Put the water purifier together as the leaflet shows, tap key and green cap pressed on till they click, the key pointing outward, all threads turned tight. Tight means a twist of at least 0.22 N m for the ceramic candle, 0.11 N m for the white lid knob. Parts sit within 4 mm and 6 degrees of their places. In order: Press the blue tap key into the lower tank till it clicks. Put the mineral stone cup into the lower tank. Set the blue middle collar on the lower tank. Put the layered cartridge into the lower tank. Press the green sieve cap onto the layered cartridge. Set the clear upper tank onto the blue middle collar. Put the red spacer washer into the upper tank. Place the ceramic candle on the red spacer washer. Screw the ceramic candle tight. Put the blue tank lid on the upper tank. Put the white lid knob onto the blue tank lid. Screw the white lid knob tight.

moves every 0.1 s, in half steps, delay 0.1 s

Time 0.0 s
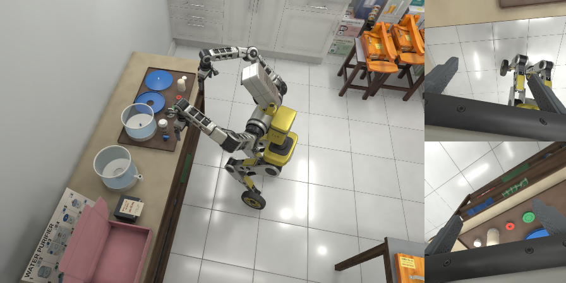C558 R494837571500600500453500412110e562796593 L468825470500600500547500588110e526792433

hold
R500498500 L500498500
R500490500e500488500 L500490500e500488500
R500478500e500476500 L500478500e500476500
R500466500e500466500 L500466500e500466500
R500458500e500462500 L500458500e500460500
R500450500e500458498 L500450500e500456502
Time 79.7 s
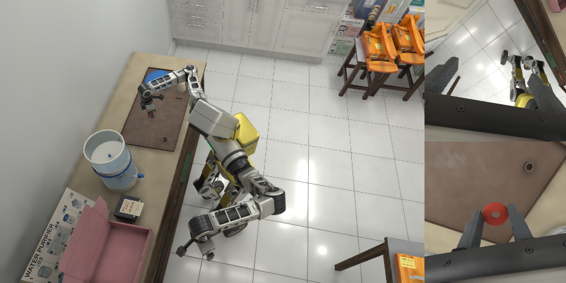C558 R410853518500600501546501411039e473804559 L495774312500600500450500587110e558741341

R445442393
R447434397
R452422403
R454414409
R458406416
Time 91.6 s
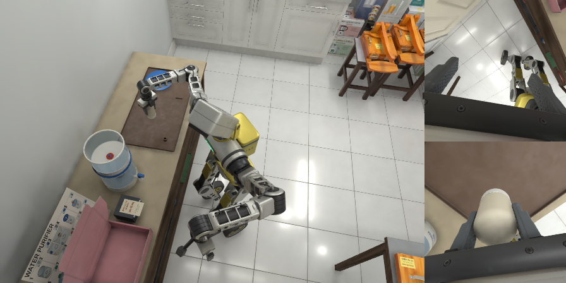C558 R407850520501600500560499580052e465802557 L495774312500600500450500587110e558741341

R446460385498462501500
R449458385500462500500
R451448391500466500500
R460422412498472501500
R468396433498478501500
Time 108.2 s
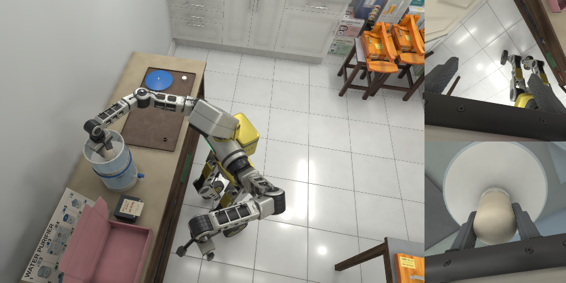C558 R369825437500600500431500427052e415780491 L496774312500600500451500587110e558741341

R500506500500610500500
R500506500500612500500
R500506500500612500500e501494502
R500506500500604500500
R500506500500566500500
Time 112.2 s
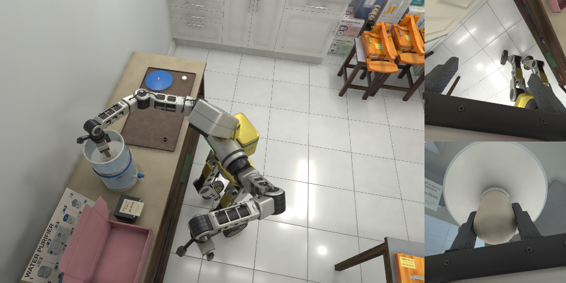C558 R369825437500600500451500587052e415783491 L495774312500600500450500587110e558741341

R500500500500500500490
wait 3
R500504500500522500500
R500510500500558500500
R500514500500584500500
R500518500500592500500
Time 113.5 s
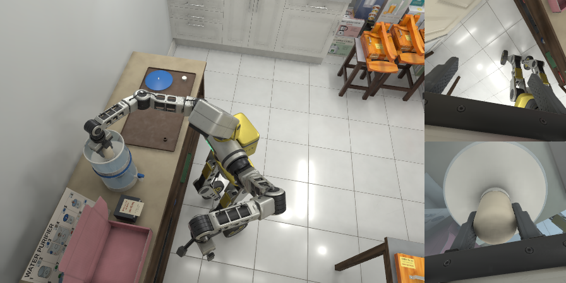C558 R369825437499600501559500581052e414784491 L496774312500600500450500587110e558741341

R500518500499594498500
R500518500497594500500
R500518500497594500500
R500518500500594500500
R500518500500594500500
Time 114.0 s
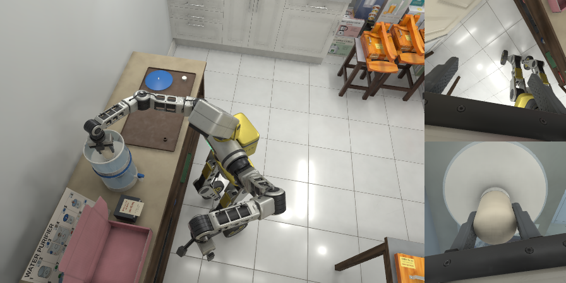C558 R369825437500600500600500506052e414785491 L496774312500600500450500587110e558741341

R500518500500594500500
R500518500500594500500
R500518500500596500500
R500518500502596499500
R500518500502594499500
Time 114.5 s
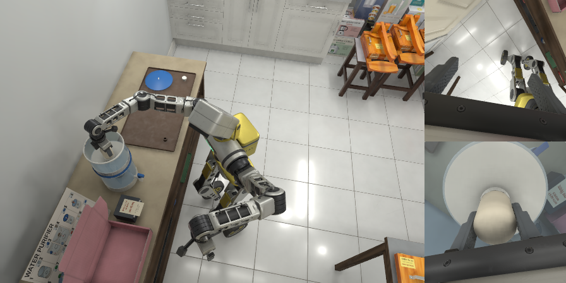C558 R369825437499600500569500427052e414787491 L496774312500600500450500587110e558741341

R500518500500594497500
R500520500499594498500
R500520500499594498500
R500518500499594498500
R500518500499594498500
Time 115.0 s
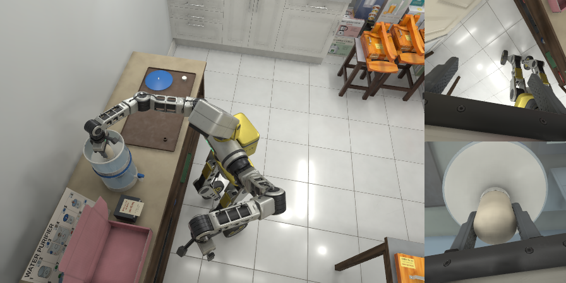C558 R369825437499600500489500401052e414788491 L496774312500600500450500587110e558741341

R500518500499594498500
R500518500499594498500
R500520500499596498500
R500518500497594500500
R500518500497590500500
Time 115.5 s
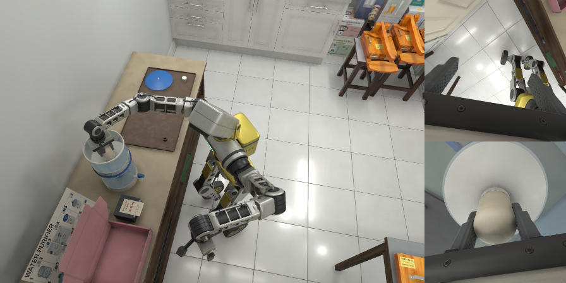C558 R369825437500600501417500445052e414789490 L496774312500600500450500587110e558741341

R500518500499588498500
R500518500500580500500
R498518501500568500500
R497516500500556500500
R497518500500546500500
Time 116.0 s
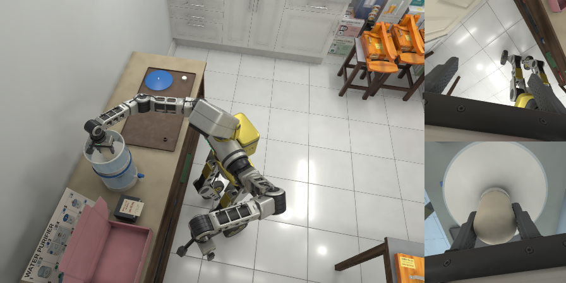C558 R369826437500600500401500511052e414790490 L496774312500600500450500587110e558741341

R497518500500536500500
R497518500500530500500
R497520500502522499500
R497520500502516499500
hold
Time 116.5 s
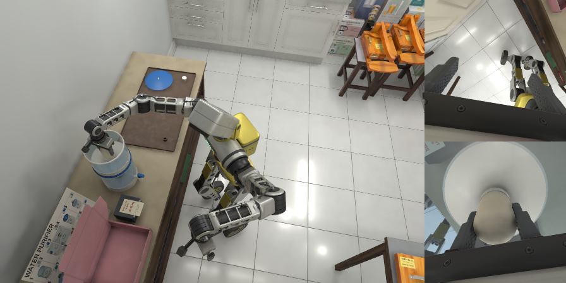C558 R369826437500600500407500536052e414791490 L496774312500600500450500587110e558741341

hold
hold
R497504500500502500500
R498506501502504499514
hold
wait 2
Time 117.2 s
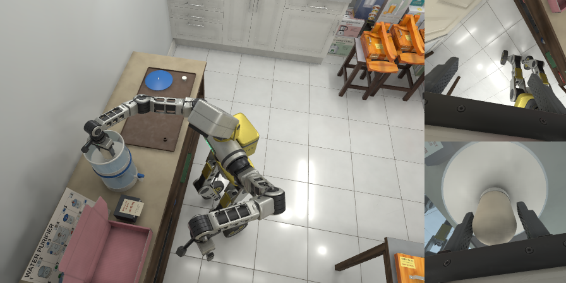C558 R369826437500600500408500538066e414791490 L495774312500600500450500587110e558741341

R500496500
R500482500
R500460500
R501432504
R503410510e508440491
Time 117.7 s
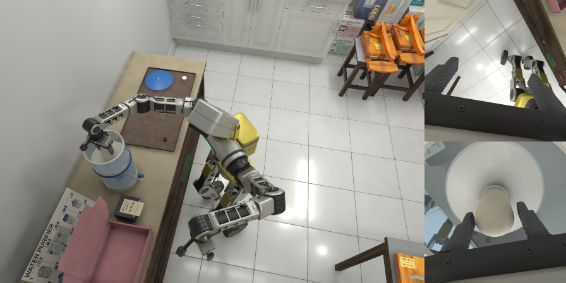C558 R369820437500600500408500539066e414789489 L495774312500600500450500587110e558741341

R510400525500498500500e515422509
R516404541e518428526
R517424548500496500500e520442535
R514444545e520456535
R511462534500498500500e514470527
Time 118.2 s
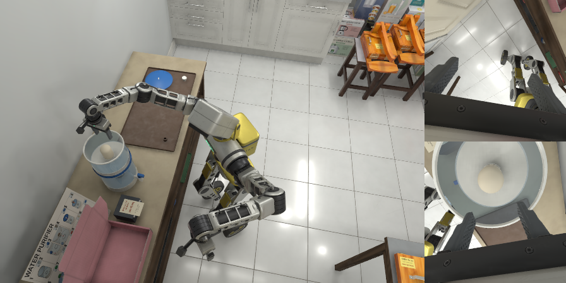C558 R373795447500600500407500536066e418770494 L496774312500600500450500587110e558741341

R507476522e512478519
R504490512e505490509
hold
hold
hold
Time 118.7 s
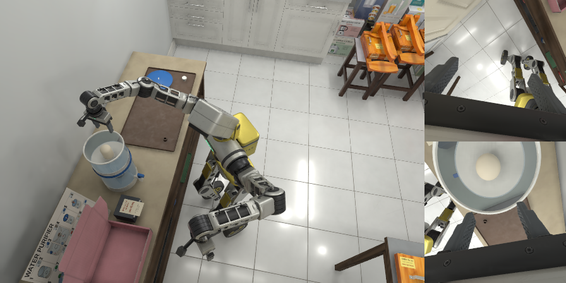C558 R374792450500600500407500536066e420767497 L495774312500600500450500587110e558741341

hold
B500500505
B500500515
B500500526
R500500497500498500500 B500500536
R500500497 L502500499 B500500545
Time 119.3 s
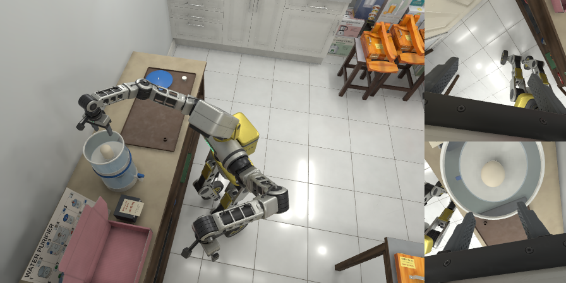C558 R373792444500600500405500532066e418767492 L501774310500600500447500585110e562741342

R501500497 B500500554
L503500501 B500500562
B500500568
R502500499 L502500499 B500500573
L502500499 B500500576
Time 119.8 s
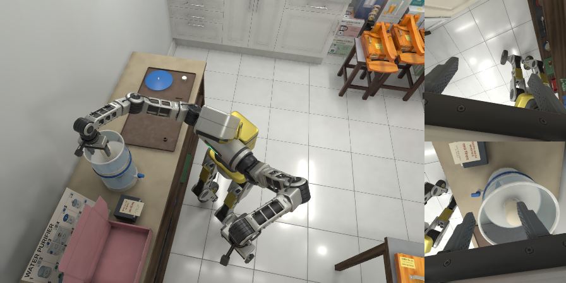C558 R377792411500600500401500511066e410767468 L530774308500600500430500572110e583741352

B500500579
B500500580
B500500579
B500500576
B500500573
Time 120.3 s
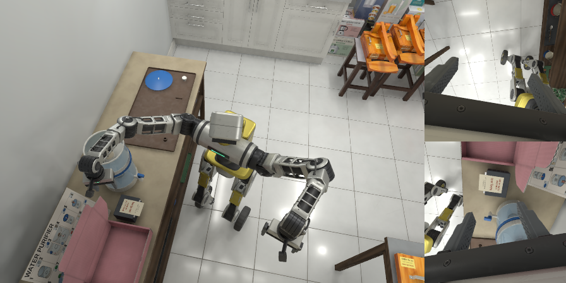C558 R393792369500600500402500481066e408767433 L570774315500600500412500548110e607741373

B500500569
B500500562
B500500554
L498500500 B500500546
R498500500 B500500537
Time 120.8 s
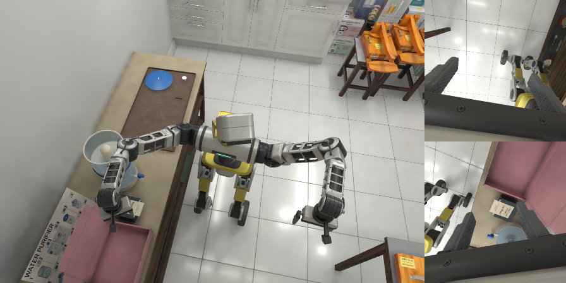C558 R418792337500600500410500456066e416767401 L602774331500600500403500524110e624741398

B500500527
R498500502 L498500500 B500500516
R497500503 L497500497 B499500506
B490500501
B475500500
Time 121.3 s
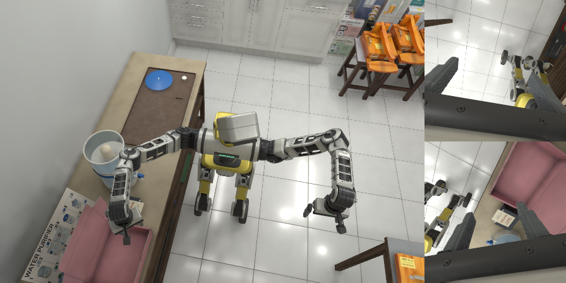C558 R425792330500600500413500450066e418767396 L610774336500600500401500517110e626741404

B460500500
B450500499
B445500499
B447500500
L500500500 B455500500
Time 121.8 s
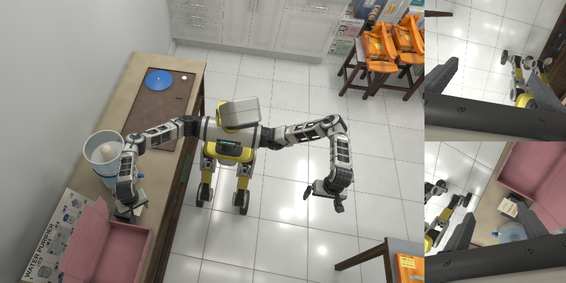C558 R429792351500600500413500450066e422767416 L613774357500600500401500517110e630741424

B468500500
B485500500
R497504493 B497500495
B502500484
B502500470
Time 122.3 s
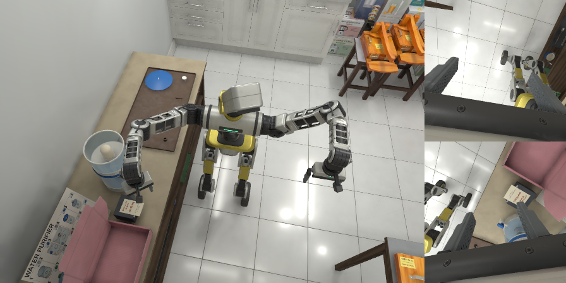C558 R431792366500600500413500450066e424767431 L615774372500600500402500517110e632741438

B500500457
R497500504500502500500 L498498502 B499500446
L496500499 B499500437
R498500502 B500500430
B500500426
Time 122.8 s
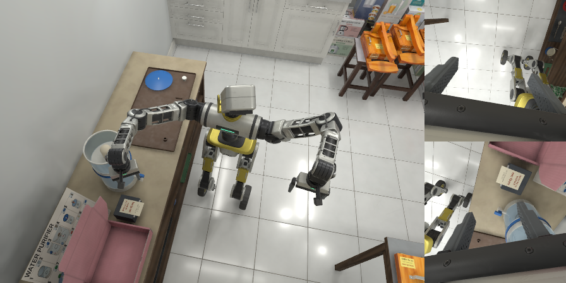C558 R412792385500600500406500467066e417767450 L595774358500600500406500534110e623741421

B500500426
L500500500 B500500429
B500500435
B500500443
L502500500 B500500453
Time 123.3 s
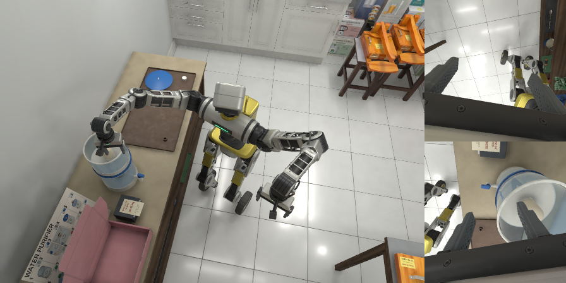C558 R391792420500600500400500493066e413767482 L560774346500600500418500558110e604741399

B500500466
R501500498 B500500480
L504500499
R503500497
R501500497
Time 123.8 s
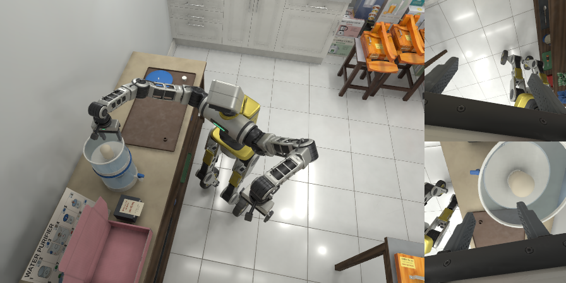C558 R386792436500600500400500504066e414767495 L545774344500600500425500566110e595741391

hold
hold
hold
hold
R490506520500504500500e499496522
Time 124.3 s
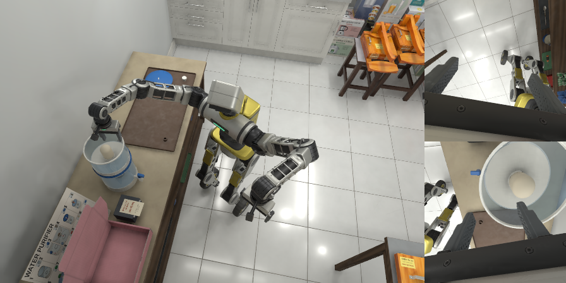C558 R386792435500600500400500504066e414767494 L546774344500600500425500566110e595741392

R476514546500510500496e497492547
R459524578500516500500e498490573
R450534600500522500500e498498587
R446542612500526500500e495522589
R444550614500526500495e496536586
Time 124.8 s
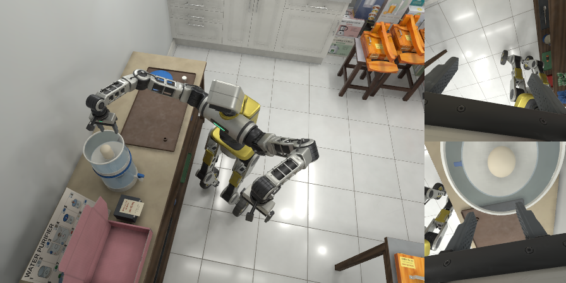C558 R377799454500600500402500518062e414766508 L546774344500600500425500566110e595741392

R448564613500524500500e499542583
R454576607500524500500e503546577
R463588600500524500500
R469596593500522500495
R472602590500520500500
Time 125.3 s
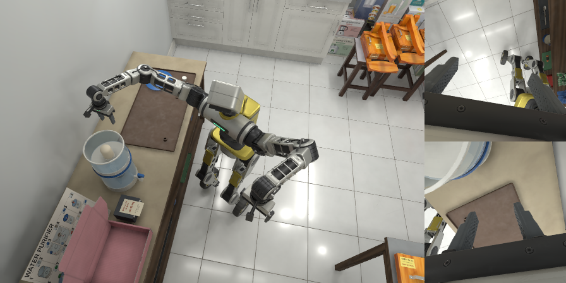C558 R363821485500600500409500541052e415781534 L546774344500600500425500566110e595741392

R473604588500520500500
R474606585500520500500
R477606586501520502496
R477600593501522502500
R480592600498524501496
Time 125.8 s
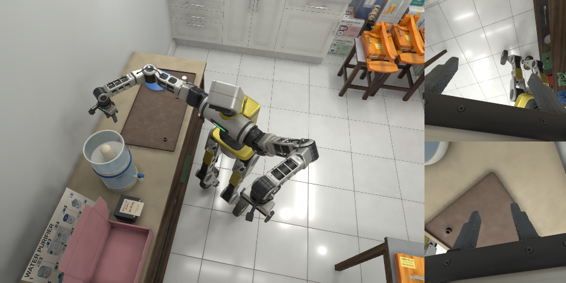C558 R357847506500600500417500556048e418791544 L546774344500600500425500566110e595741392

R484576612498528501500
R487560623499532503497
R496542630499534503500
R506528633499536503497
R515522635499536504500e540524541
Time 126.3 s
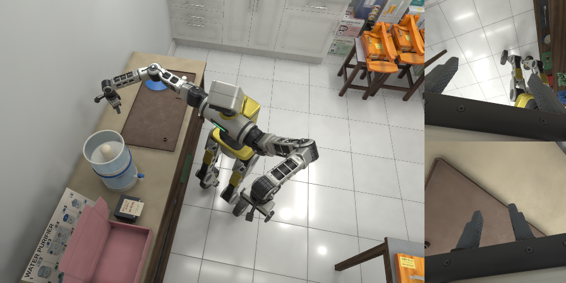C558 R354864539499600498437501578038e424797553 L546774344500600500425500566110e595741392

R526522635499536504500e542528543
R535524632498538505500
R541524630498538505496
R549524629499538504500
R554524625499538504500
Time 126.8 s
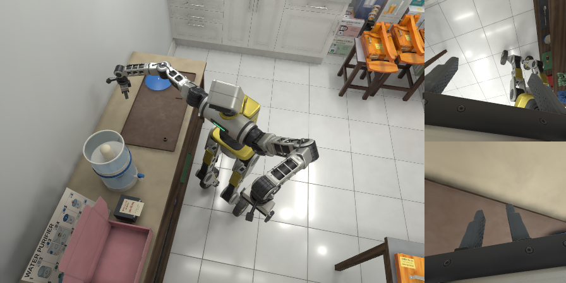C558 R363870575494600498468500595034e435803564 L546774344500600500425500566110e595741392

R563524620500536506500
R570522617501536508500
R579520612501536508500
R585520606501534508500
R590522602501534508500
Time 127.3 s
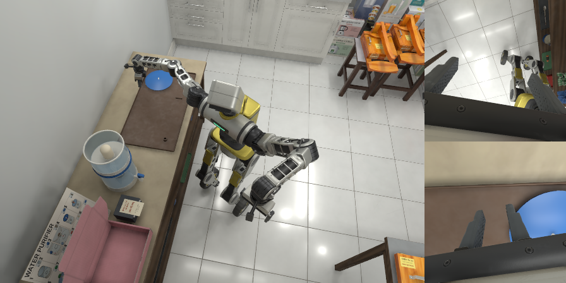C558 R382876607487599500501500600034e449807572 L546774344500600500425500566110e595741392

R588520596501532508500
R578518585501528508500
R565516571502524506500
R547510549502518506500
R530506532503510503500
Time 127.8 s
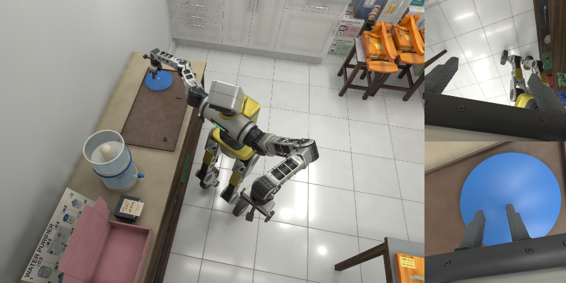C558 R402881629481598505528500596034e462811577 L546774344500600500425500566110e595741392

R515504518
R504502505500502500500
hold
hold
R499498504500510500500
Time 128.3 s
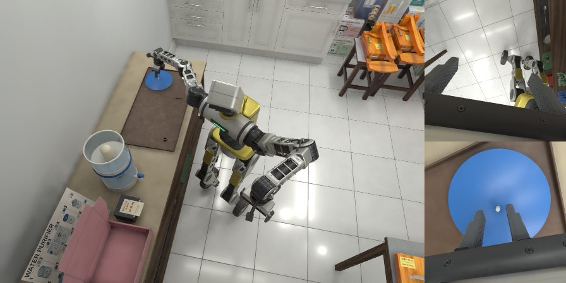C558 R405882632480598506531500595034e463812577 L546774344500600500425500566110e595741392

R500498506500518500500
hold
R500500500500504500500
R500500500
hold
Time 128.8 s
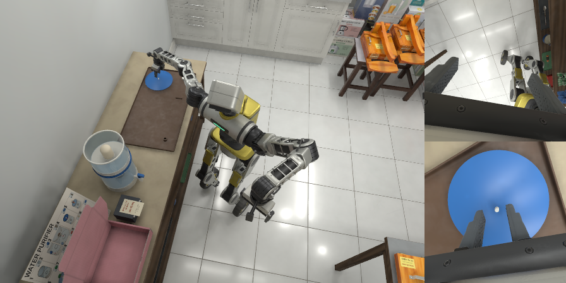C558 R405881633480598508539500592034e463812577 L546774344500600500425500566110e595741392

R500504500
R500520500
R500536500
R500540500
R498534501
R500518500
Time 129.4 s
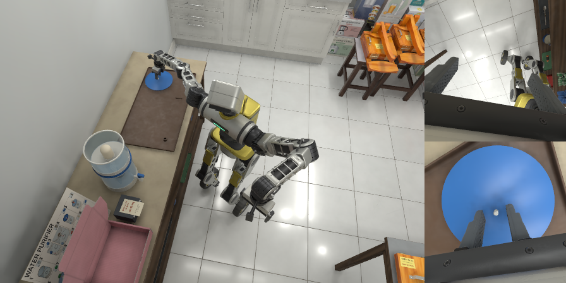C558 R405889633480598508539501592034e459816574 L546774344500600500425500566110e595741392

R500506500
hold
R500500500502500499466
hold
hold
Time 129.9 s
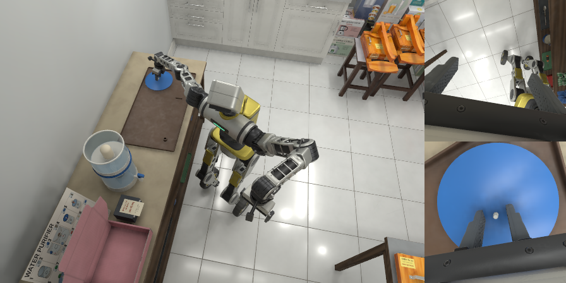C558 R405890633481598508539500592032e459817574 L546774344500600500425500566110e595741392

hold
hold
hold
R499476498
R495452493498498501500
R481430469498492501500
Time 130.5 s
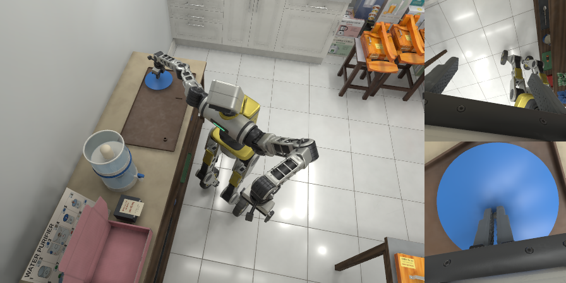C558 R405887633481598509539499592007e460816575 L546774344500600500425500566110e595741392

R463420441500484500500
R448422418500476500500
R439430405500470500500
R435434398500468500500
R434436396497470499500
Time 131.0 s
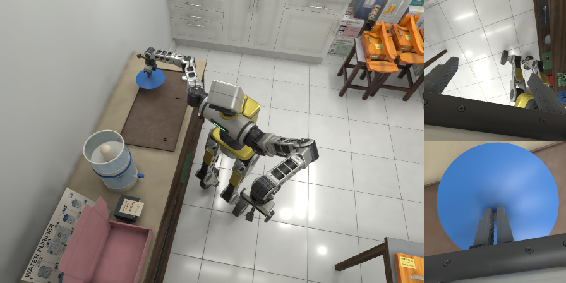C558 R393867614480598505520499598007e469805579 L546774344500600500425500566110e595741392

R436436395497470499500
R439436396498468501500
R444436394500468500500
R450436392500470500500
R458434390500470500500
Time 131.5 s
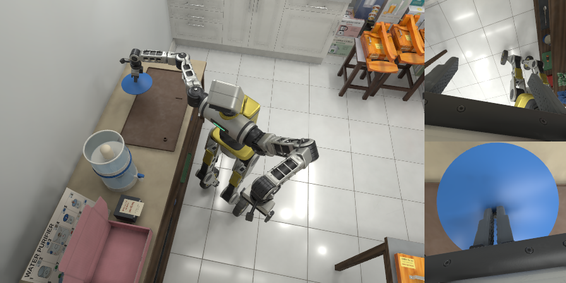C558 R377850585480598499491500600007e461798578 L546774344500600500425500566110e595741392

R463436394498470501500e461470486 Le501500502
R473450416498476501500e468450486
R482468441500484500500e479456488
R486474454500488500500e482476489
R485474457498488501500e477490489
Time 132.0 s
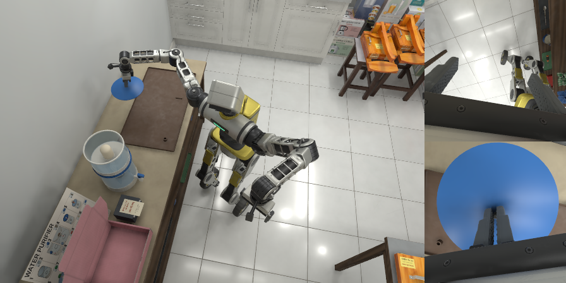C558 R369836562481598494469500595007e451788574 L546774344500600500425500566110e595741392

R484472453500486500500
R478458429500480500500
R472442402500474500500
R473436386500470500500
R480436382500470500500
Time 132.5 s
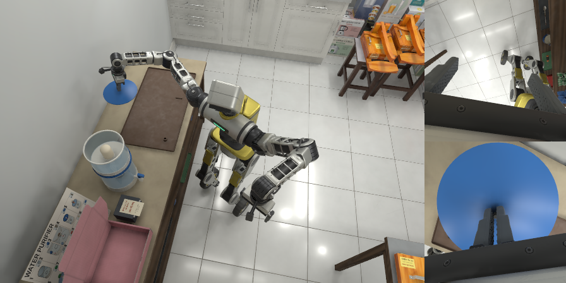C558 R364825543482598490452500588007e443787569 L546774344500600500425500566110e595741392

R489436383498470501500
R491436382498470501500
R493438388500470500500
R492442393500472500500e431518412
R495450405500476500500e451492426 Le500496500
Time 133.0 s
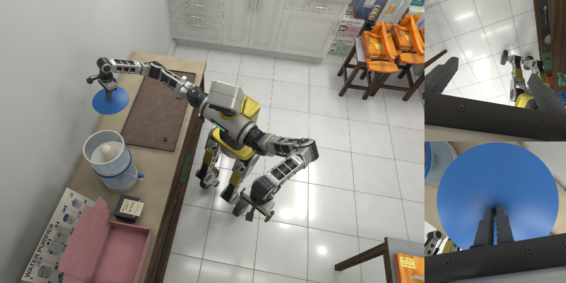C558 R361808512486598485430500571007e424793552 L546774344500600500425500566110e595741392

R498460420500480500500e470474445 Le498498501
R497462431501482502500e480466454
R497466431499482503500e483466457
R505474410498478501500e482470447
R513480383500472500500
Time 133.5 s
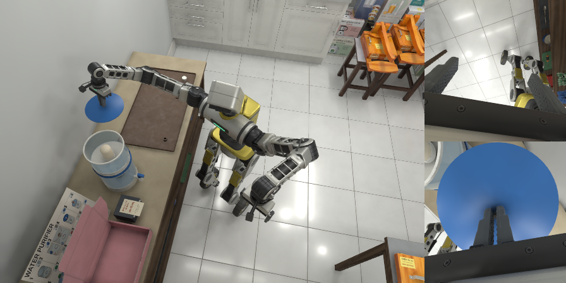C558 R360798491488598483418500557007e415787536 L546774344500600500425500566110e595741392

R517490367500468500500
R521496364500468500500
R522498368498468501500
R522500374498468501500
R521500389500472500500
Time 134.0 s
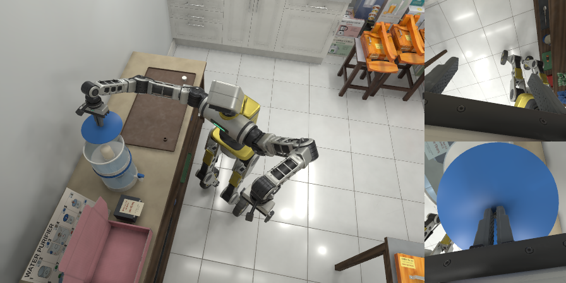C558 R365796456494598480405500530007e410782514 L546774344500600500425500566110e595741392

R516498406500478500500
R511498433498486501500
R506498458499490503500
R504498480
R502498493500498500500
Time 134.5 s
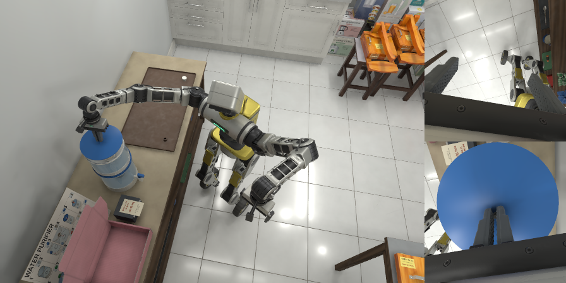C558 R369796436497598480401500514007e411779496 L546774344500600500425500566110e595741392

Re501494504
hold
hold
R504516501499500492500
R509528501497500484500
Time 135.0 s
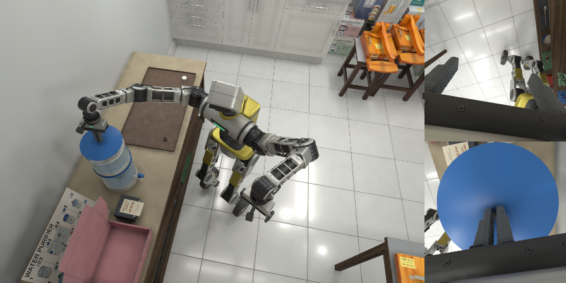C558 R369797436498598479401500514007e411778495 L546774344500600500425500566110e595740392

R504530501498500488500
R499522503
R492510503
R486504503
R489506499499500504500
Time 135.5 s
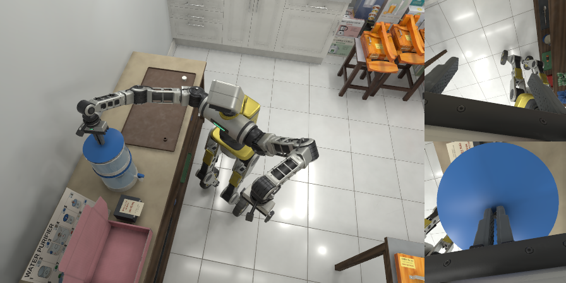C558 R369803436504598478401508514007e410781496 L546774344500600500425500566110e595740392

R496510499501500508500
R501508502501500508500
R503506501502500506500
R504506501501500504500
R506506498501500504500
